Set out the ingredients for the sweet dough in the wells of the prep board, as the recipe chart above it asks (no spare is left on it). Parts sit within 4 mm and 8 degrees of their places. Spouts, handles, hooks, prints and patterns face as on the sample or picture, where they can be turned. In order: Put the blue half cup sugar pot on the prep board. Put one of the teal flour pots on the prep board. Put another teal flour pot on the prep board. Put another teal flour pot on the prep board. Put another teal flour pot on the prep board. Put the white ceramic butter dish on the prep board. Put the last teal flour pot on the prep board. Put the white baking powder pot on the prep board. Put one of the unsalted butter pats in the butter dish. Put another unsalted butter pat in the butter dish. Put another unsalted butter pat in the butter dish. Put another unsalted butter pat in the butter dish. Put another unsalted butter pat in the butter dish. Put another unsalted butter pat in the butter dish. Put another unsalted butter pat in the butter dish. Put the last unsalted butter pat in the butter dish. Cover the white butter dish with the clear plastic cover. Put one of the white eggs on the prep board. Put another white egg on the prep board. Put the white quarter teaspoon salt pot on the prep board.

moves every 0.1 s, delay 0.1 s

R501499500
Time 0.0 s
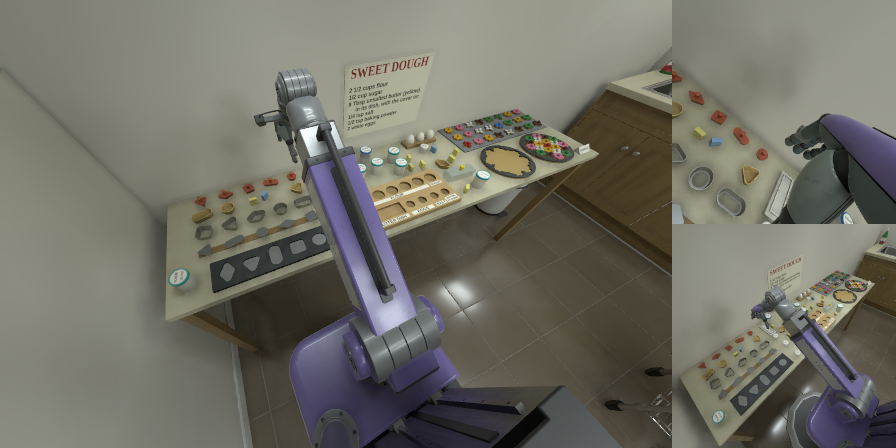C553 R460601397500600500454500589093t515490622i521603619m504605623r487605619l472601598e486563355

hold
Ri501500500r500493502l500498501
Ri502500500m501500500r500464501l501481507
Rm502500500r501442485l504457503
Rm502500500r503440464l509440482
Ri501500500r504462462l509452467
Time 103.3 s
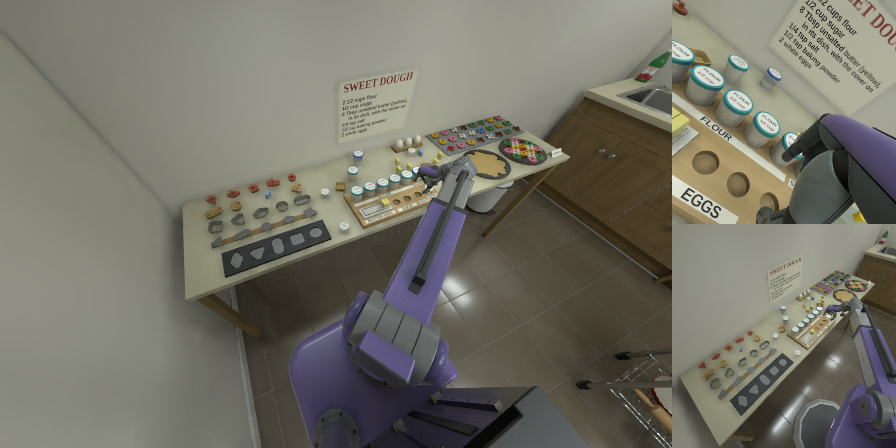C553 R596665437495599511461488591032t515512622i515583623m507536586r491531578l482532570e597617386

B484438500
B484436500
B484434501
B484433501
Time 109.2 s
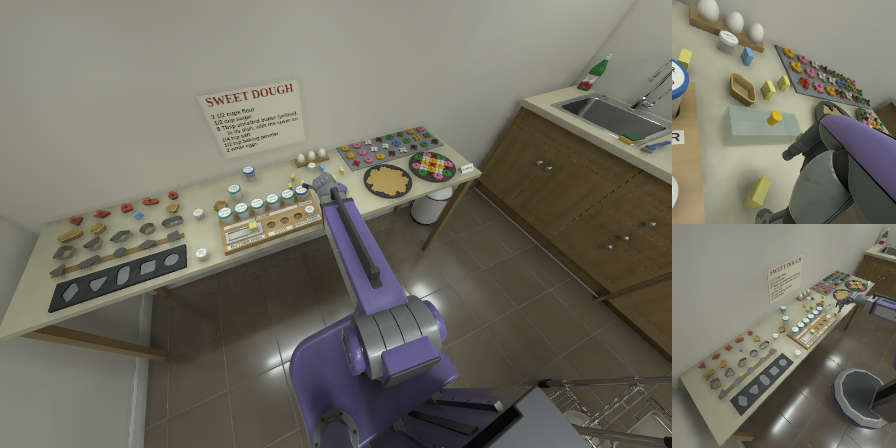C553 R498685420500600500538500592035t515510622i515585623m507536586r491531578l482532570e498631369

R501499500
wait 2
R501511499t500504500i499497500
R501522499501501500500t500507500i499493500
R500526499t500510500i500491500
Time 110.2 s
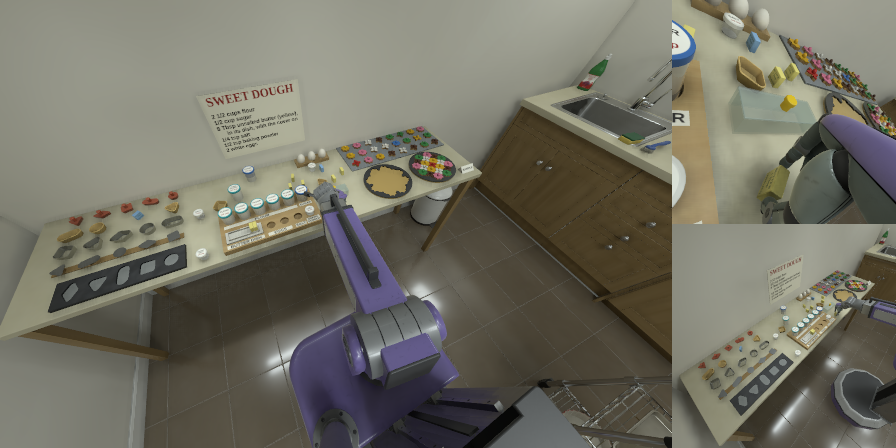C553 R498696420500600500539500592016t515522622i515570623m507536586r491531578l482532570e498640369

Rt500502500i500497500
Rt500504500
Rt501503499i501495500
Rt501508498i501491499m500499497r500499496l501500498
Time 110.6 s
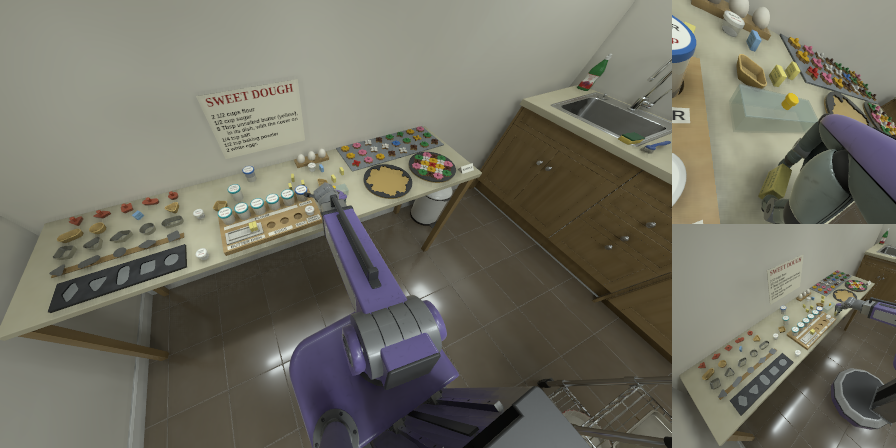C553 R498696420500600500539500592013t515524623i515568623m507536586r491531578l482532570e498641369

R500498499m500498496l502499496
R500491499t500510498i501491499m500498496r500499496
R499481499500499500500i501492499m500498496r500499496l501499496
R492468498501497500500t500509498m500498496r500499496l501499496
R482460495501494500500t501509498m500499496r500499496l501499496
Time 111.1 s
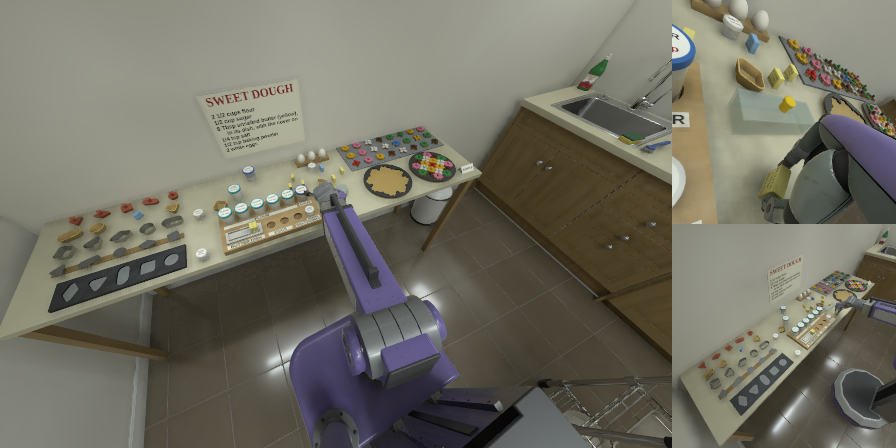C553 R498693420500600500539500592011t515524622i515566623m507534582r492530574l483531565e498638369

R467461492502491499500i501493499m500499496r500499496l501500497
R455468489503488499500m500499496r500499496l501500498
R447479488503487499500
R443488486503486500500m500500497r500500496l500501498
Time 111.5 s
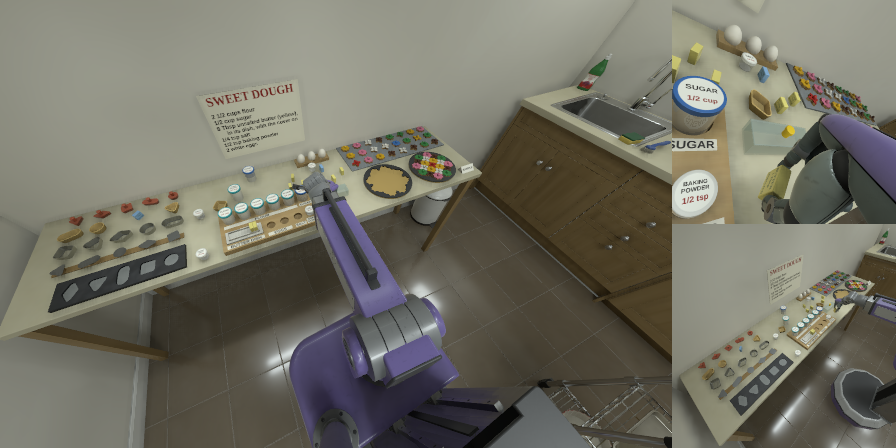C553 R486679417501600503528497596010t515523622i515566623m507532577r492529570l483530561e491627365

R442495485504486500500
R441498483504485500500
R442500481504485501500m500500498r500500497
R443500479504484501500
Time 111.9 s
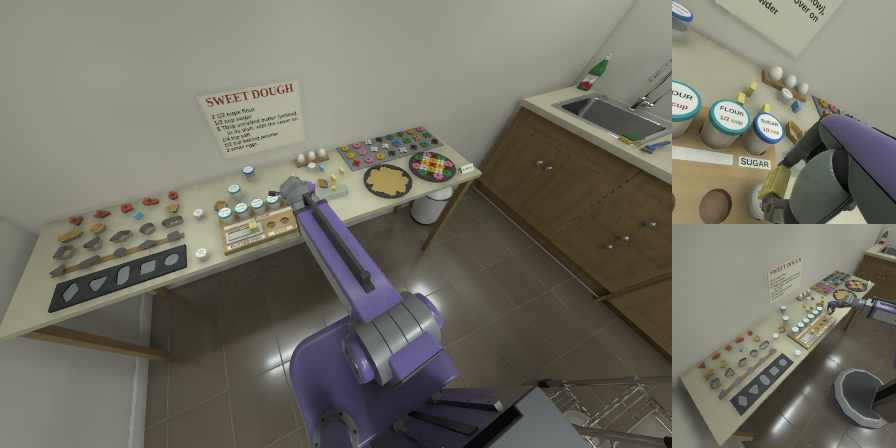C553 R463675411502600508510492599010t515523622i515566623m507533574r492529567l483531558e476626358

R444500477504484501500
R445500475504484501500
R445500473503484501500
R447501472503485502500
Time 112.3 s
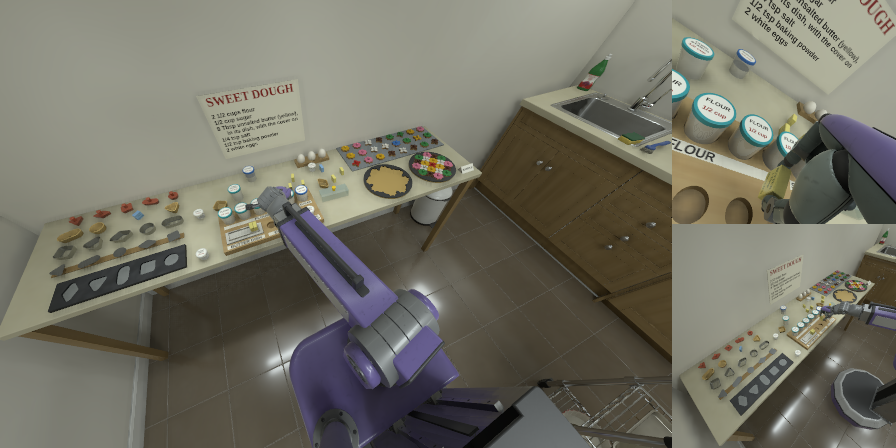C553 R438675402499599515486485598010t515523622i515566623m507533573r492529566l483531558e461627348

R448501470503485502500
R449501470503486502500
R453505472503488502500
R459510477502490502500
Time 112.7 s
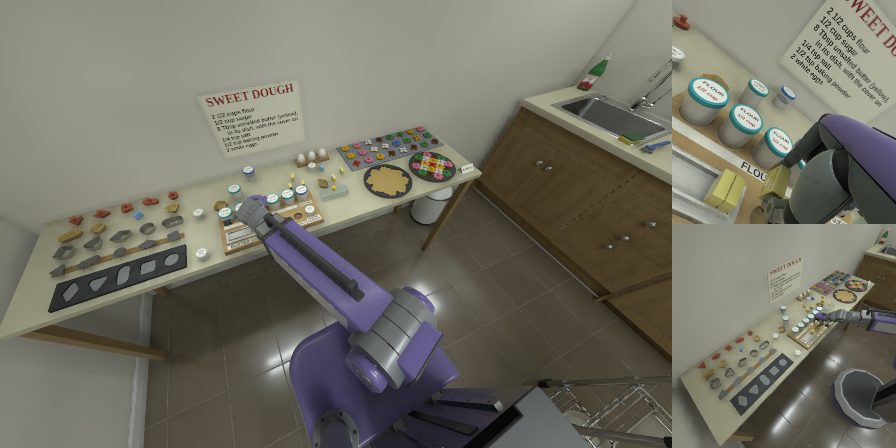C553 R419676392495598518469481593010t515523622i515566623m507533573r492529566l483531558e453629341

R476516486
R491519494500497501500
R500513499
hold
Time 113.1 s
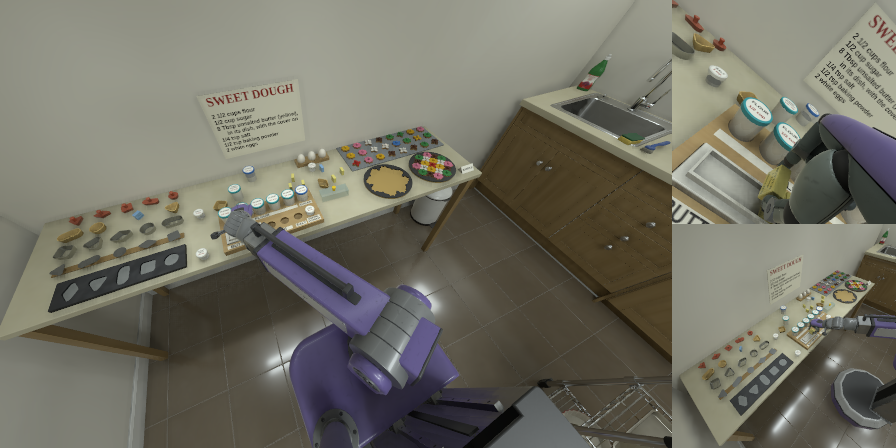C553 R408681386492598520461479590010t515523622i515566623m507533573r492529566l483531558e446634337

hold
Rt502510498r500501498
hold
R503502501500501500500
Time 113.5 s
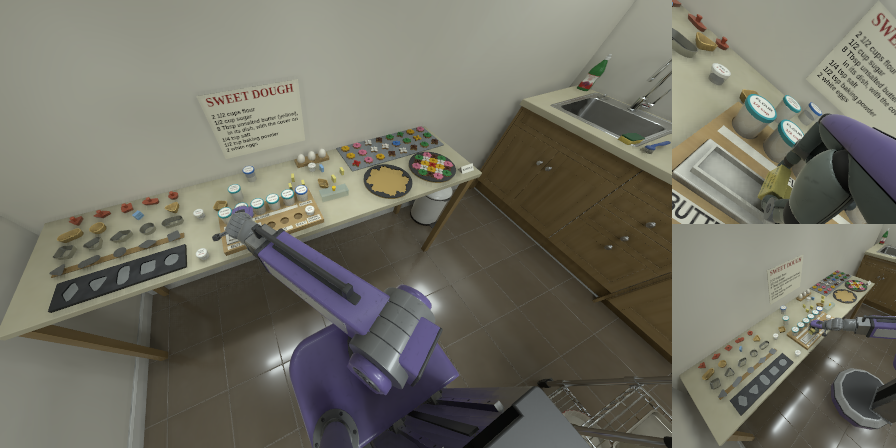C553 R408683386492598519461479590010t515523622i515566623m507533573r492529565l483531558e446635337

R505506502499502500500
R506508501
R504507500498501500500
R502506500495501498500
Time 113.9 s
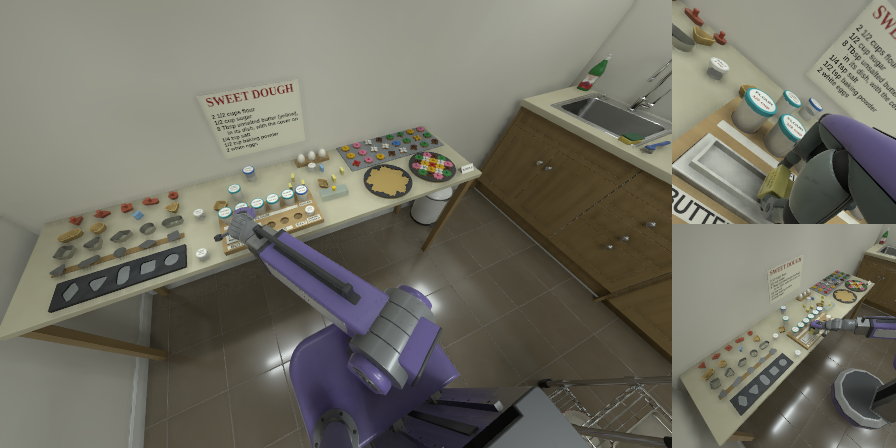C553 R409685386492598519463480591010t516524623i515566623m507533573r492529565l483531558e446637337

R501505503489501496500
R500504505487500494500
R500503506488500495500
R500503504491499496500
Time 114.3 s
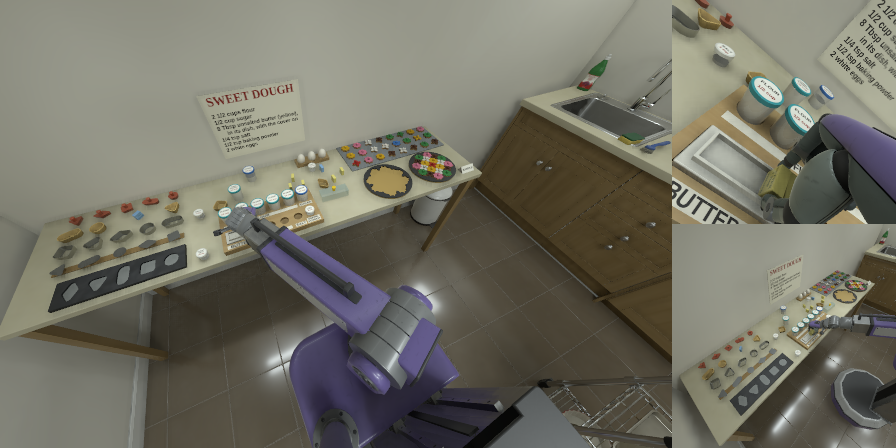C553 R409688387498600505463494593010t516524623i515566623m507533573r492529565l483531558e444636343

hold
hold
hold
R502499500t500505499i501497500r500500499
R502498500t499500500i500499500r500500501l500500501
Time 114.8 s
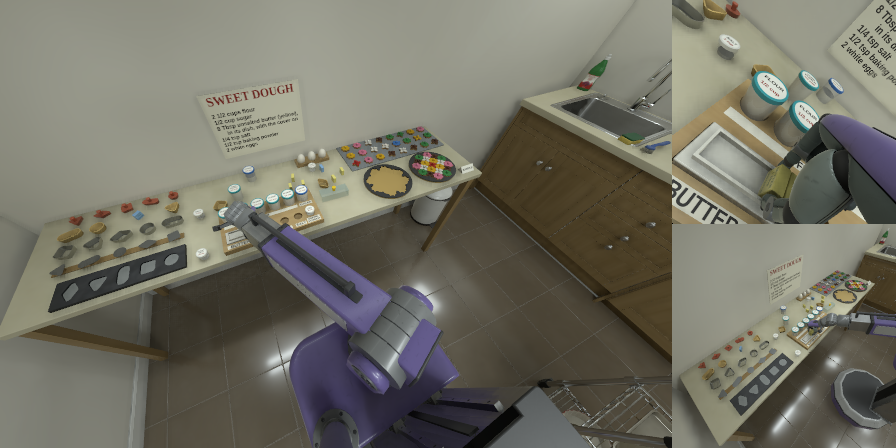C553 R409688387500600499462501592010t516524623i515566623m507533573r492529565l483531558e442634347

Rt500499500i500501500r499500500l499500500
Rr500500499l501500500
Rt501500500i500501500r500500499l501500500
R501498500t500499500i499501500l501500500
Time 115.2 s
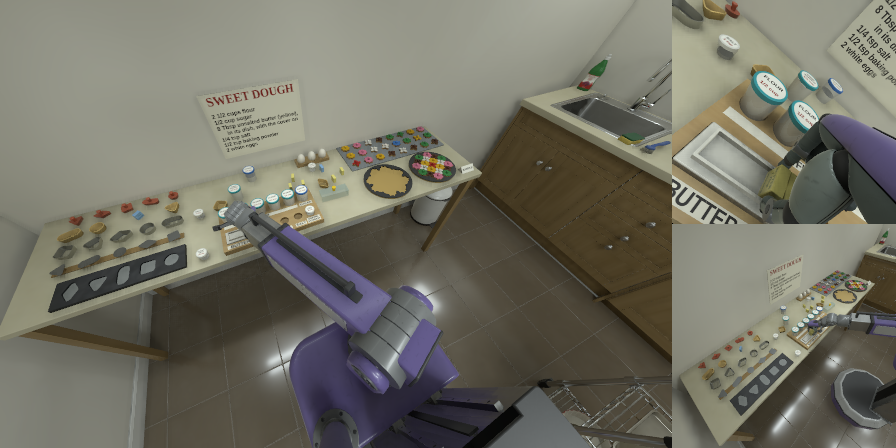C553 R409688387500600499462501592013t516522623i515567623m507533573r492529566l483531558e442634347

R502491501t500495499i499506500m500500501r500500501l500500501
R504483503t500493499i500510500m500501503r500500505l499501504
R512474510t499491499i500512500m500500507r500499506l500500508
R521470519t499491500i500512500m500502510r499499506l500499507
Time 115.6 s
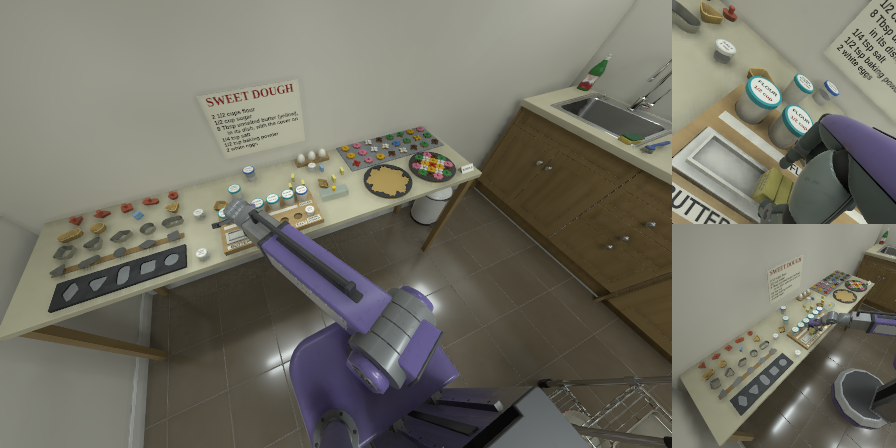C553 R410684388500600500462501592022t516517622i515575623m507533575r492529569l482532560e443632347

R532475529r499502507l500501508
R539484536t499497500m499503506l500500504
R543493540t499500500m499501503r500502504l500501502
R544497541501499500500t500501500m500501503l500501502
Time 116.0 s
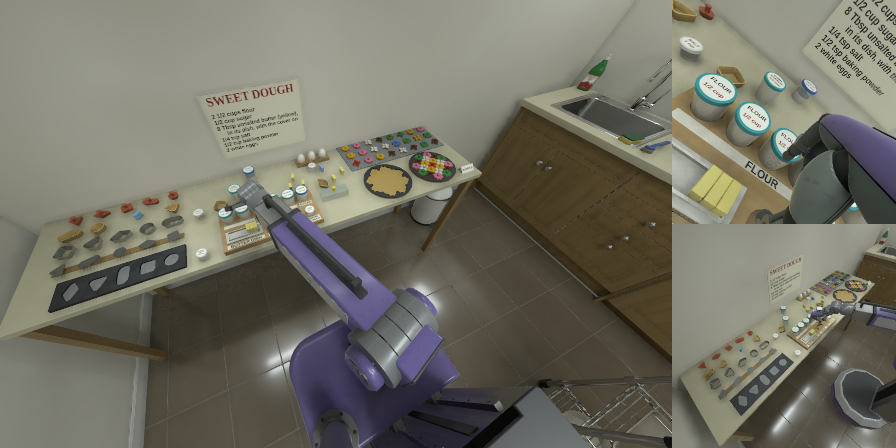C553 R423676400500600499462501592035t515510622i515584623m506535585r491531577l482531568e452624356

R544499541l500501502
R545500542500499500500m500501501
R544500541500499500500l500500501
R545499541
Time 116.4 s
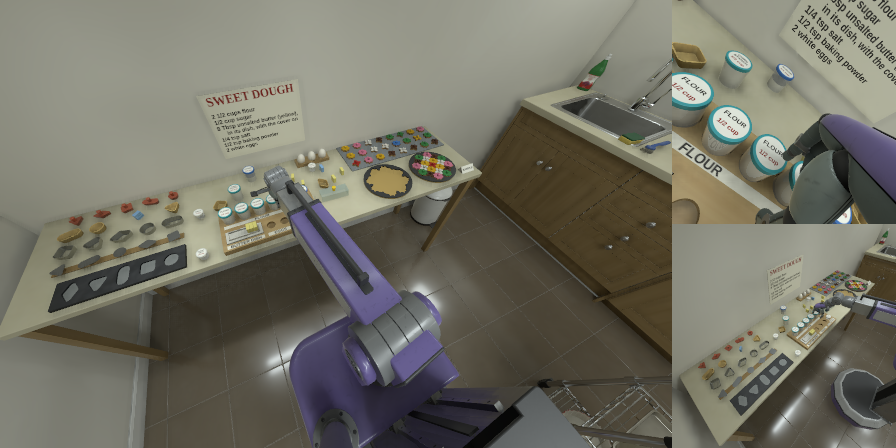C553 R442676418500600499460501592035t515510622i515584623m506536587r492531578l482532570e469624373

R544499541
R543499541501499500500
R544499541
R544499541
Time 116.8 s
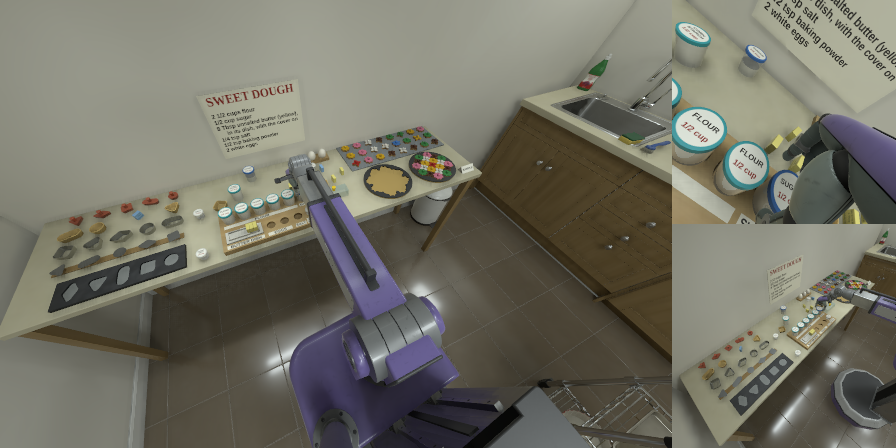C553 R457676432500600499459500591035t515510622i515585623m506536587r492531578l482532570e479624384

R544499540
R544499540500499500500
R544499540
R543500540
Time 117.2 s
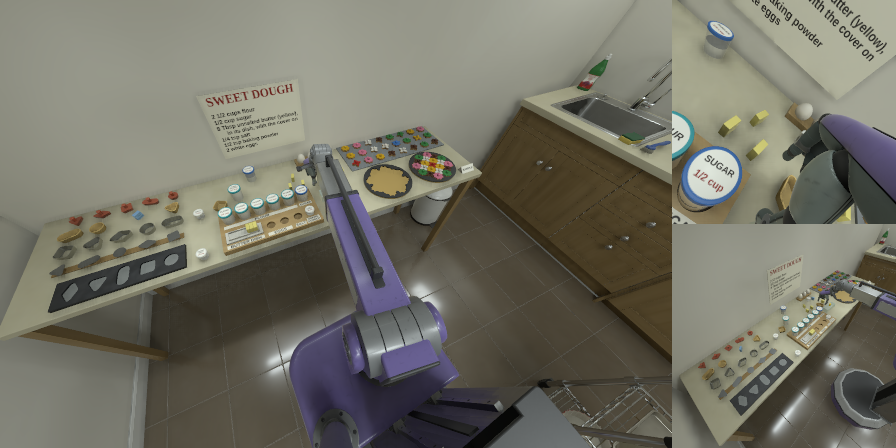C553 R474676449499600499458500591035t515510622i515585623m506536587r492531578l482532570e494624399

R543500540
R543501540501499499500
R539509536
R532517529
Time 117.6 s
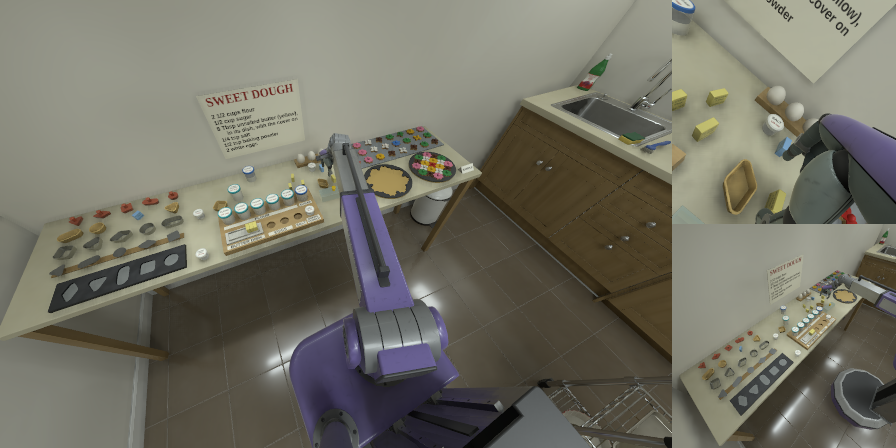C553 R491676465500600499457501590035t515510622i515585623m506536587r492531578l482532570e508624415

R520521518
R510520508
R503512501
R501504499
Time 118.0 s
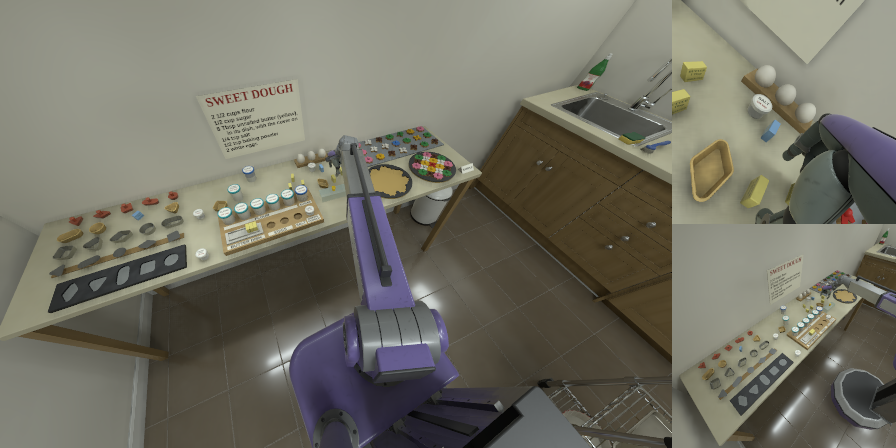C553 R498684471500600500457500590035t515510622i515585623m506536587r492531578l482532570e515631423

hold
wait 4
R500498499
hold
hold
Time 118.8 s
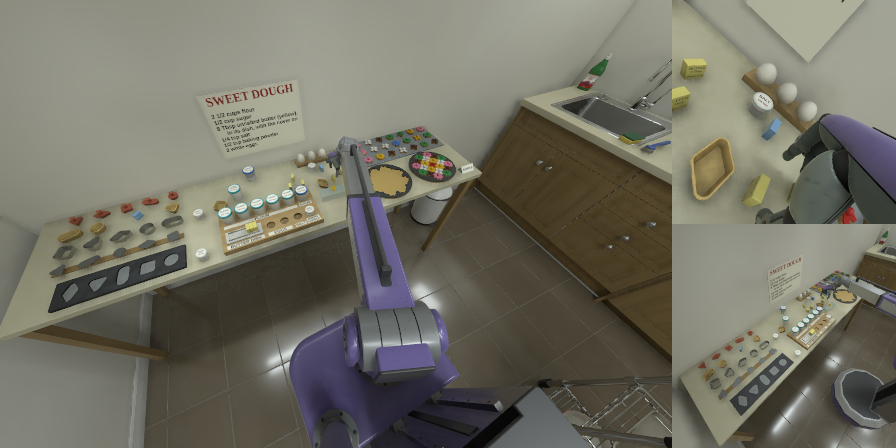C553 R498685471500600500457500590035t515510622i515585623m506536587r492531578l482532570e515632423

R500499499
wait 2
R500510499500499501500t500503500i500497500
R499521499500498501500t500506500i500494500
R499526500t500509500i500491500
